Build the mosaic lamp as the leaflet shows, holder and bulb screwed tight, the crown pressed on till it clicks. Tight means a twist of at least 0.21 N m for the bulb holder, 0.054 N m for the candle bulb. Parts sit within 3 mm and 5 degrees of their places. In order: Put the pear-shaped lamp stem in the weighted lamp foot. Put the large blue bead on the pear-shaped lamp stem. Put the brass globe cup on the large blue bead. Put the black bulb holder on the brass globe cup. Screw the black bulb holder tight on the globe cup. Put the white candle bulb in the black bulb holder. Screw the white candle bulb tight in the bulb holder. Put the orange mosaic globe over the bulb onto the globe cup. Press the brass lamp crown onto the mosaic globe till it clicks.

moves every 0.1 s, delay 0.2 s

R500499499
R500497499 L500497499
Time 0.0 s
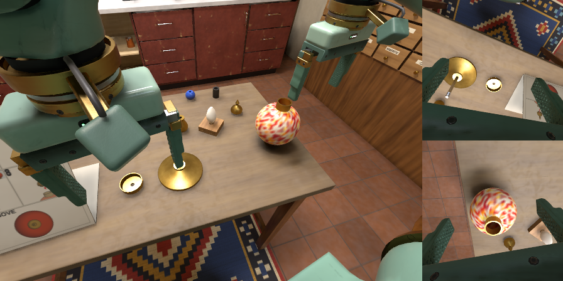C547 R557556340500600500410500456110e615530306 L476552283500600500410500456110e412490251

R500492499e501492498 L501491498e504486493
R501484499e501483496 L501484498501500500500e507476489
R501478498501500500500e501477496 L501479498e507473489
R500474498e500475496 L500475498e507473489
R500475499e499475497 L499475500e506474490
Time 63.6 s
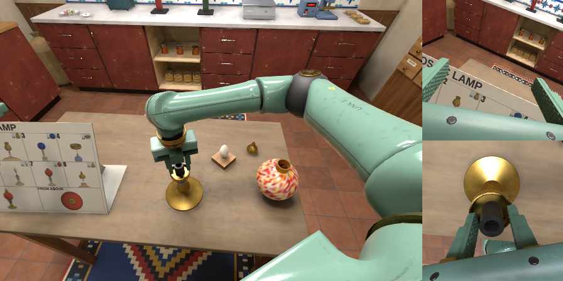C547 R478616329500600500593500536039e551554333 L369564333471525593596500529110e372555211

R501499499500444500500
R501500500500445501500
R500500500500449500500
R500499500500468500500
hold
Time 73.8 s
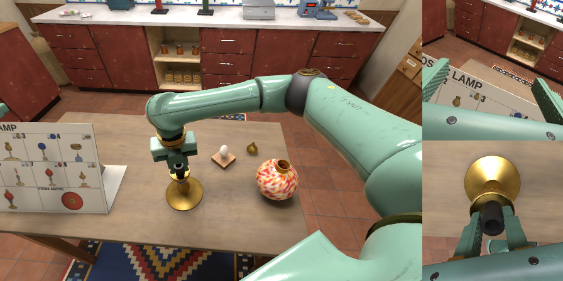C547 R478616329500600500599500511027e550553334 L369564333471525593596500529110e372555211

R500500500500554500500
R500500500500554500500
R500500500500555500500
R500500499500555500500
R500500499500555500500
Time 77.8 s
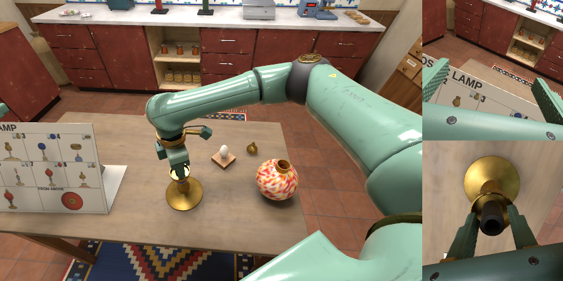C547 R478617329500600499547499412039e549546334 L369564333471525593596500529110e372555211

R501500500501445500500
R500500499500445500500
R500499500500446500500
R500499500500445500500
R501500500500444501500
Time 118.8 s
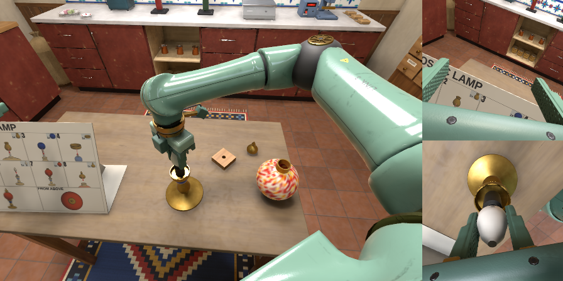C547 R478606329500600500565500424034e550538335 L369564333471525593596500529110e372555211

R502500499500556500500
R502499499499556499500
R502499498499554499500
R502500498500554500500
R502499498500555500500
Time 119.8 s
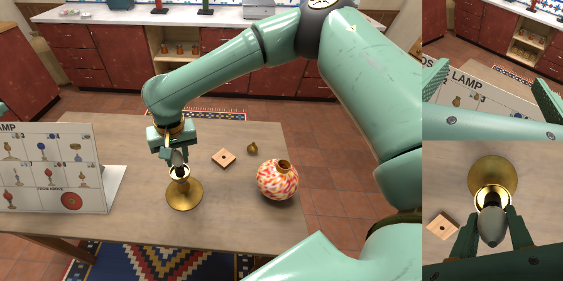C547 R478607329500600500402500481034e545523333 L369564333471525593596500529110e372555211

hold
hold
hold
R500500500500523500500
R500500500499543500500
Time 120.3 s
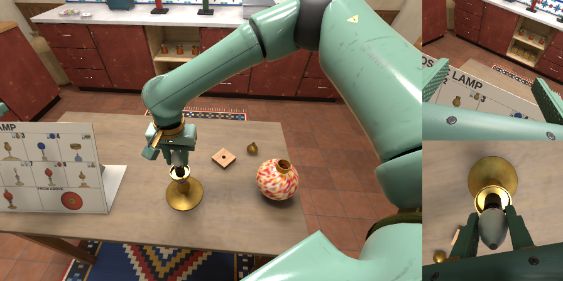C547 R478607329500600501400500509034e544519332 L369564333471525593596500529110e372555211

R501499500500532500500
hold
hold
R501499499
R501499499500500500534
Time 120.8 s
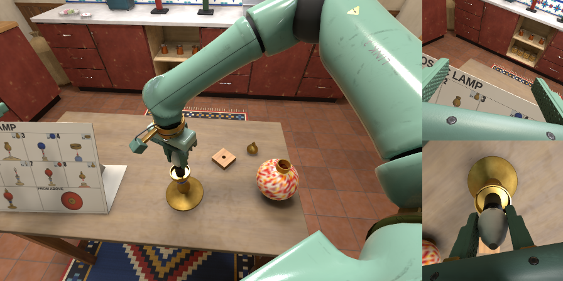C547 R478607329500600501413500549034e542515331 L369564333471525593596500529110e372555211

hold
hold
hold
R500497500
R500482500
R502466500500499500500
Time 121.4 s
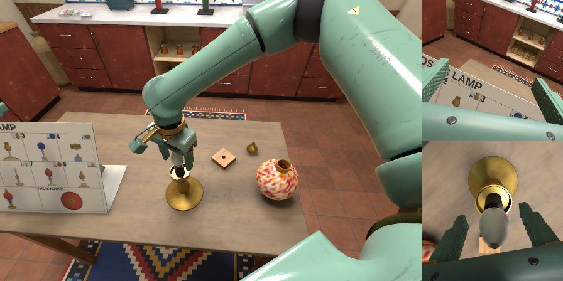C547 R478606329500600500413500549068e542515331 L369564333471525593596500529110e372555211

R509460499500493498500
R518462499499484497500
R533475501499474496500
R546489502498466495500
R553499501498462494500
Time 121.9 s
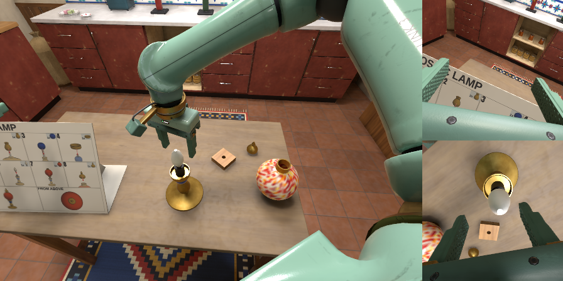C547 R482591329502600500408501538068e548507329 L369564333472525593596500529110e372555211

R553503501497462494500
R552505501496462494500
R552507501495462493500
R553510500495462493500
R552511501494463493500
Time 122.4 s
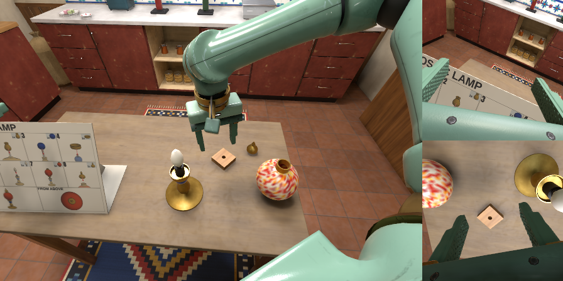C547 R509589330511599500405510472068e572511329 L369564333472525593596500529110e372555211

R551513501493463493500
R551515501492462494500
R550518500492463494500
R548521500492464493500
R541524501491466493500
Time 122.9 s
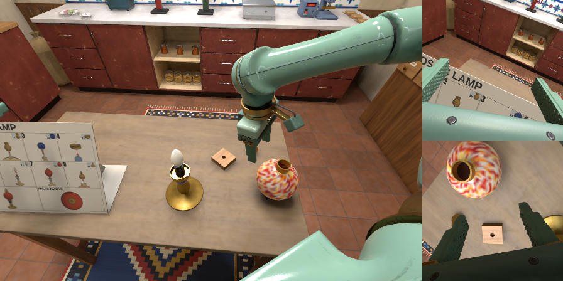C547 R537595331521598500448511415068e595522323 L369564333472525593596500529110e372555211

R533524501491470494500
R520516500495482497500
hold
hold
R500499499500500499500
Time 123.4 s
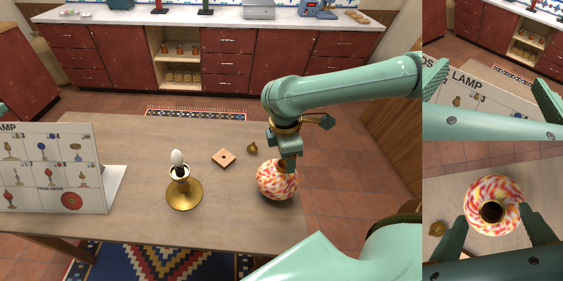C547 R556606331530595500501500400068e607532316 L369564333472525593596500529110e372555211

hold
R500500500
R500501500
R500509501
R500517503
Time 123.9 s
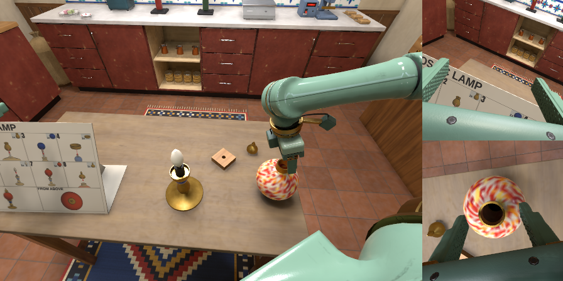C547 R556606331531595500501500400068e607532316 L369564333471525593596500529110e372555211

R501521503
R501519501
R500511499
R500503499
hold
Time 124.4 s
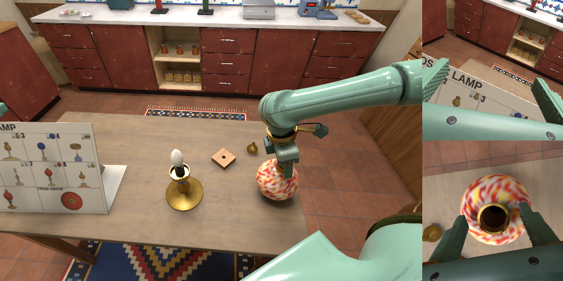C547 R556615332531595500501500400068e605535318 L369564333471525593596500529110e372555211

hold
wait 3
R500500501
hold
R500499500
hold
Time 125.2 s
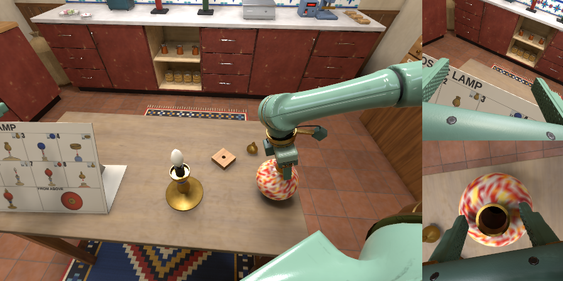C547 R556616332531595500501500400068e605535318 L369564333471525593596500529110e372555211

R500500499500500500466
hold
hold
hold
hold
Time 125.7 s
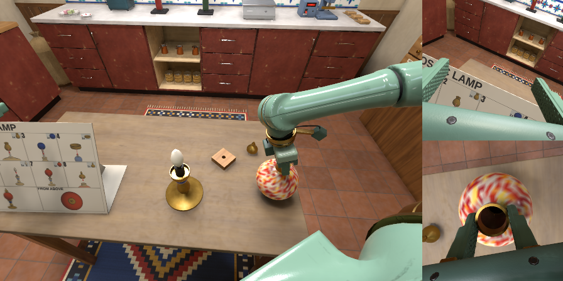C547 R556616332531595500501500400039e605535318 L369564333471525593596500529110e372555211

R500499500500500500493
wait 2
R499489500500497500500
R497477500500492500500
R491465500501483500500
R485457501501474500500
R478453501500468500500e493479503 Le500500500
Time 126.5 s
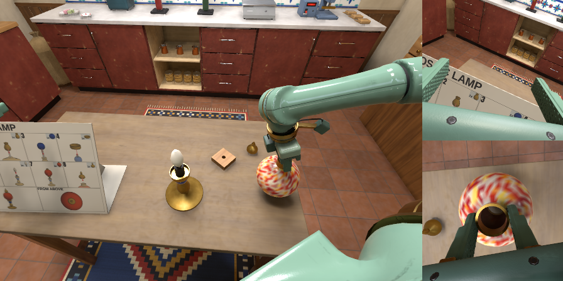C547 R555609332531595503510500401039e606534317 L369564333471525593596500529110e371555211

R475455501500467500500e489479505
R483472500500479500500e494487503
R494489500501492500500e497495501
Re500498500
R500499500500500500500
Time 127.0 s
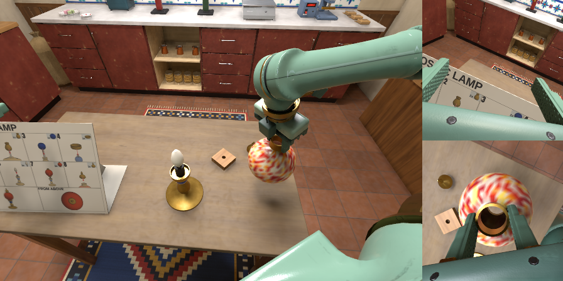C547 R545590333526595516555500416039e603525319 L369564333471525593596500529110e372555211

hold
R497495499500498500500
R484480500500485500500
R470464500500471500500
R461459499501465500500
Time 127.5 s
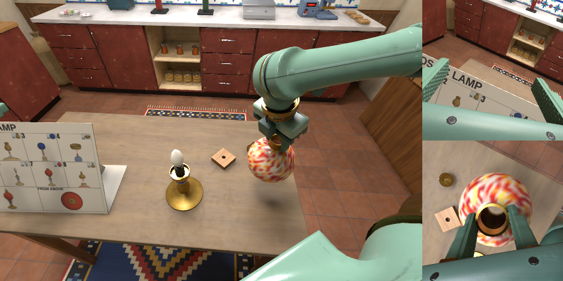C547 R544589333525595518559500419039e602525319 L369564333471525593596500529110e371555211

R458461498501464501500
R455463498501464501500
R454465499501464500500
R451468498501464500500
R449471497500464501500
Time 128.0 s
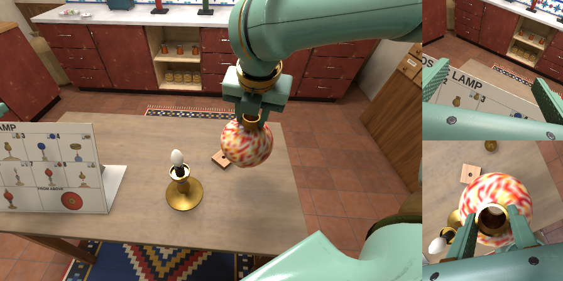C547 R522568332509595529596500472039e591515324 L369564333471525593596500530110e371555211

R448475497500464501500
R447478497500464501500
R449484496501467501500
R452488496501470501500
R461492497500476500500
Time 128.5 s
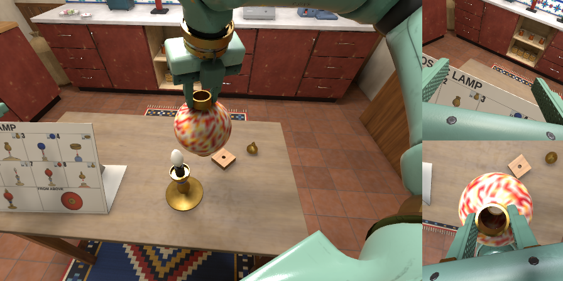C547 R491554330487595527590500545039e569514330 L369564333471525593596500530110e372555211

R472496497500482500500
R485498498500490501500
hold
hold
R501499500
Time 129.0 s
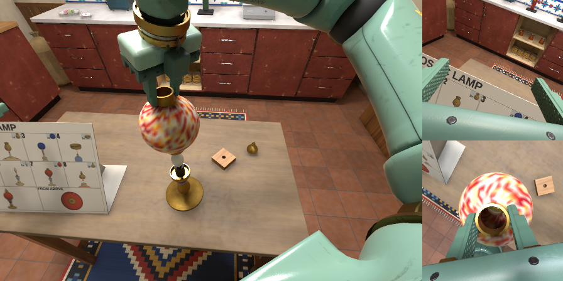C547 R478552329479595522573500568039e559517332 L369564333471525593596500530110e372555211

hold
hold
R500501500
R499506500
R500518499
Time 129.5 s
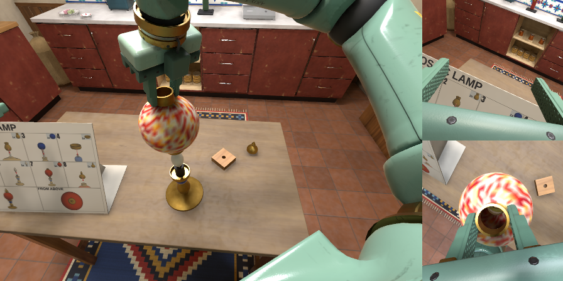C547 R478553329479595522574500568039e559517333 L369564333471525593596500529110e372555211

R500528499
R501534499
R501535499
R501533499
R501529499
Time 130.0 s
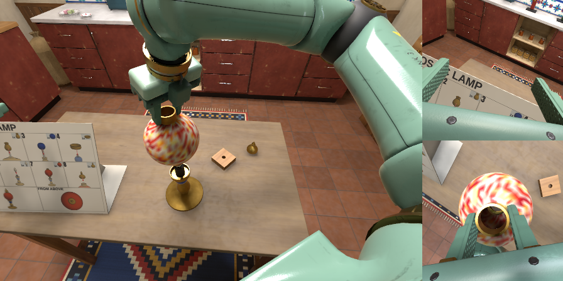C547 R478567329479595523574500568039e559525334 L369564333471525593596500529110e372555211

R501521499
R501514499
R501510499
R501507499
hold
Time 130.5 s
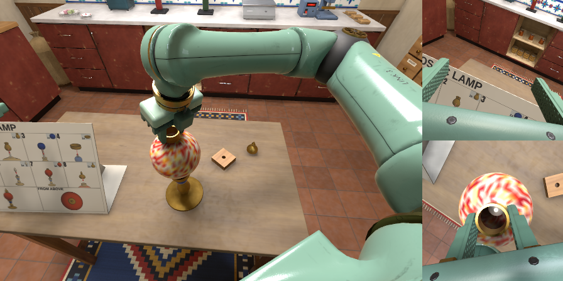C547 R478580329479595522574500568039e559536335 L369564333471525593596500529110e372555211

hold
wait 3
R501498498
hold
hold
hold
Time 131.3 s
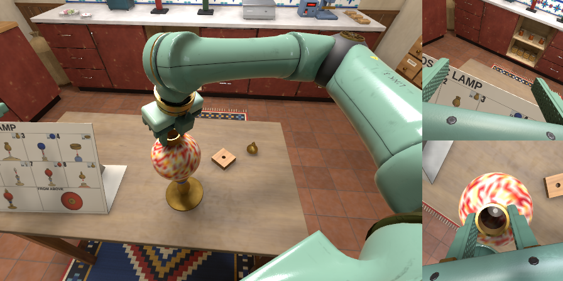C547 R478581329479595523574500568039e559537335 L369564333471525593596500529110e372555211

R500502498
R500505498
R501505499
R501503499
hold
hold
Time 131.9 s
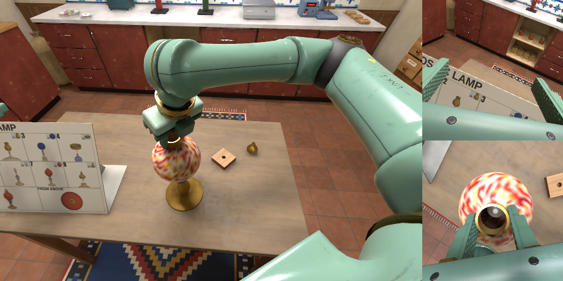C547 R478584329479595523574500568039e559538335 L369564333471525593596500529110e372555211

hold
R500501499500500500535
hold
hold
hold
R501490500
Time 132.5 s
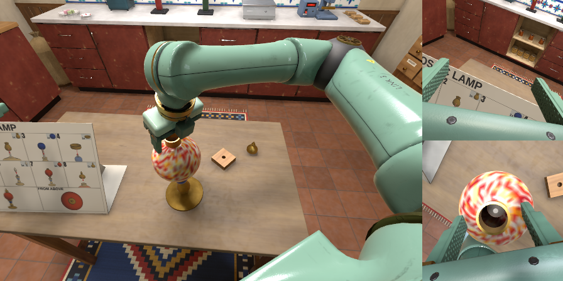C547 R478584329479595523574500568074e559539335 L369564333471525593596500529110e372555211

R501472499
R507463504498503500500
R519466513496509500500
R531479522494514500500
R538498527494516501500
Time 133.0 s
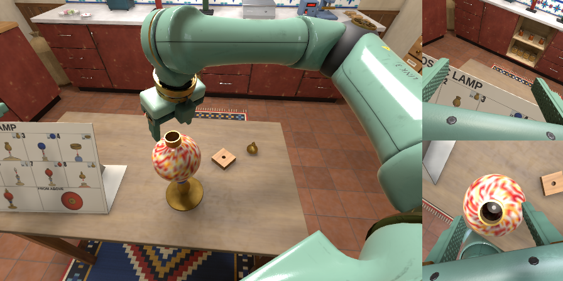C547 R480573331480595522576501565074e561532335 L369564333472525593596500529110e372555211

R539513528494517500500
R539521527494517500500
R537526526494516500500
R535529525495516499500
R534530524495517499500
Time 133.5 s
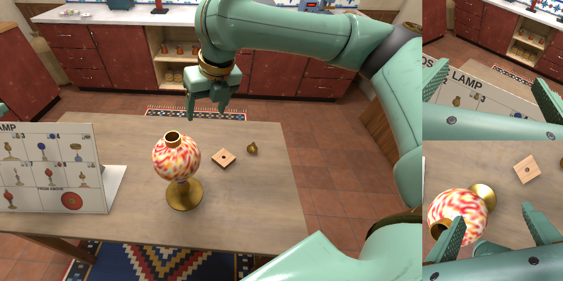C547 R502578347485598515593509536074e582534331 L369564333472525593596500529110e372555211

R533532523495517499500
R532534522495517499500
R531535522496516499500
R531536521496516498500
R530537521496517498500
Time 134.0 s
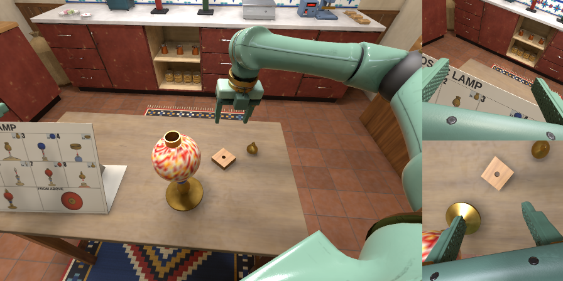C547 R518594358490599510599509507074e591541327 L369564333472525593596500529110e372555211

R528537520497517498500
R528538519497517498500
R527539519497517498500
R526540519497516498500
R524538517497515498500
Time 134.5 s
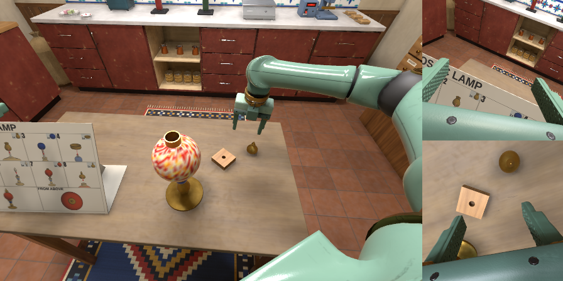C547 R534615369496600504597505474074e594548324 L369564333472525593596500529110e372555211

R522536515498515498500
R516526511499511498500
R507511505500505499500
R501502501
hold
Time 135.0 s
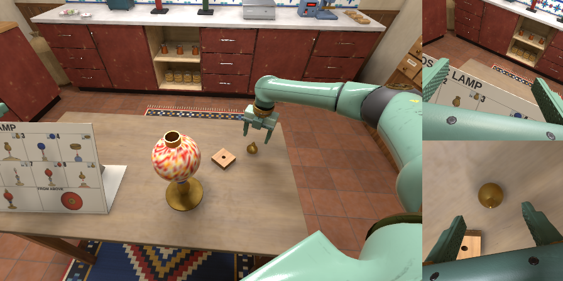C547 R545633377500600499587500451074e590556325 L369564333471525593596500529110e372555211

hold
hold
hold
R499499501
hold
R499499500
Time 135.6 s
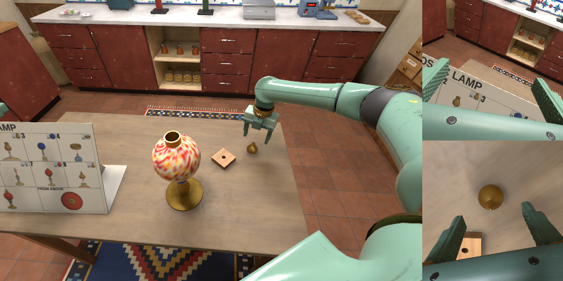C547 R545633377500600500587500451074e590556325 L369564333471525593596500529110e372555211

hold
hold
R500510500
R500521500
R500530500
R500533500
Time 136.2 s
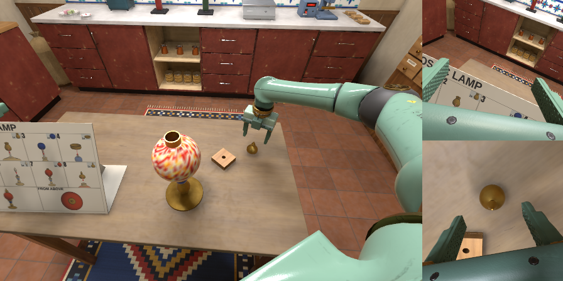C547 R545635378500600500587500451074e589557325 L369564333471525593596500529110e372555211

R500531499
R500524500
R500513500
R500504500
hold
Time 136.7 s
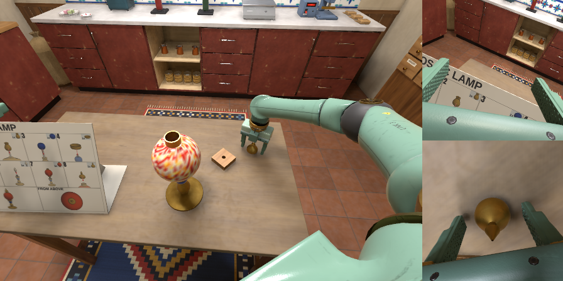C547 R544651378500600499587500451074e584565325 L369564333471525593596500529110e372555211

hold
R500499499500500500466
hold
hold
hold
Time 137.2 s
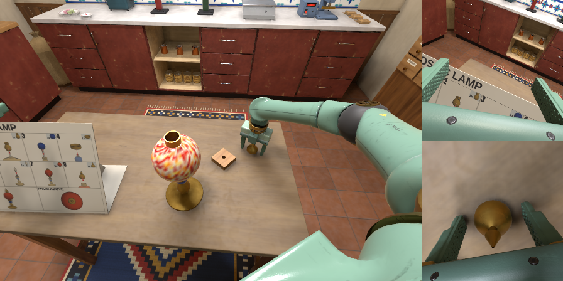C547 R544652378500600500587500451060e583566325 L369564333471525593596500529110e372555211

hold
R500500500500500500494
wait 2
R501484496
R501468491
R502458485e526474497
R500453479
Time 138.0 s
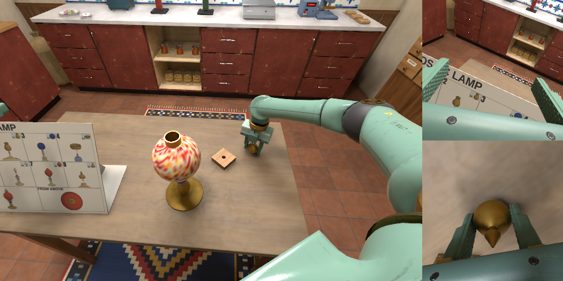C547 R545648377500600500587500451044e585564324 L369564333472525593596500529110e372555211

R497452476
R496456476
R497473484
R499490494
hold
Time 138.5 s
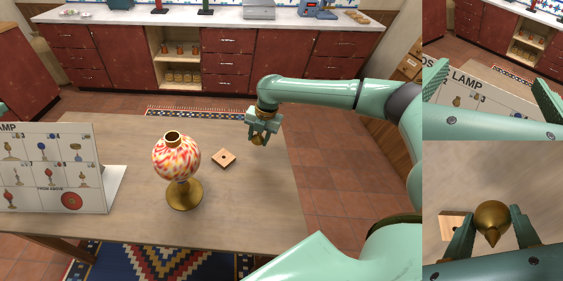C547 R543624366500600501587501451044e598552322 L369564333472524593596500529110e372555211

hold
R495481488
R489462476
R486456471
R483459470
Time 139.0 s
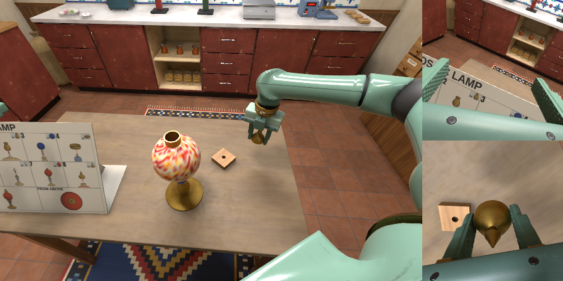C547 R542618362500600500587500451044e600549321 L369564332471525593596500529110e372555211

R479461470
R477463470
R474464470
R471465470
R467468470e477480514
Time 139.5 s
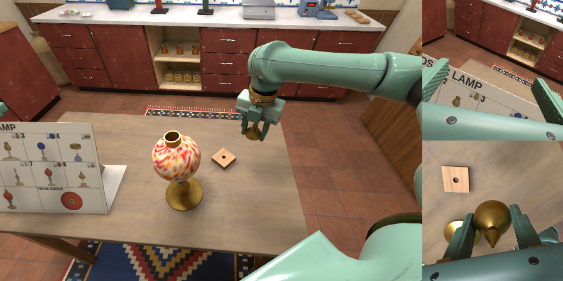C547 R531597346500600500587500451044e601542321 L369564333471525593596500529110e372555211

R465471471
R462474472
R459477474
R456481476
R453484478
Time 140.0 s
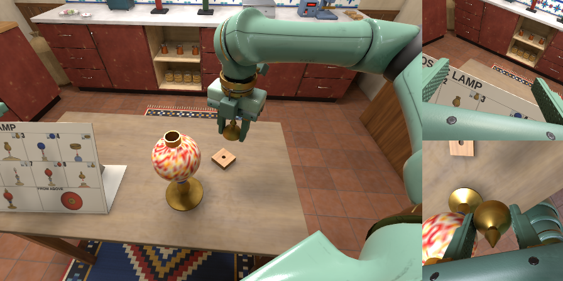C547 R512581331501600500587500451044e587531329 L369564333471525593596500530110e372555211

R452489481
R451494484
R455498489
R464500493
R479500496
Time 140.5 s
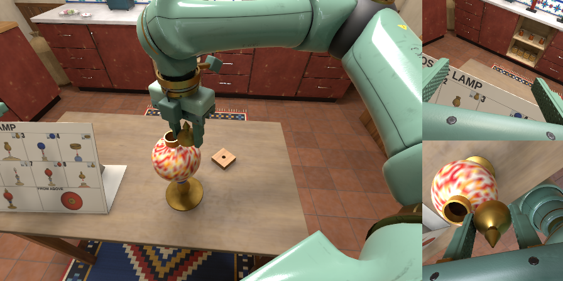C547 R487575321501600500587499451044e560523334 L369564333471525593596500530110e372555211

R493500499
hold
hold
hold
hold
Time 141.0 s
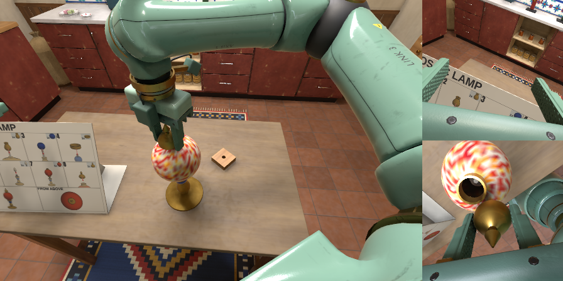C547 R479575319500600500587500451044e550523334 L369564333471525593596500529110e371555211

hold
R502500499
hold
hold
R500499500
hold
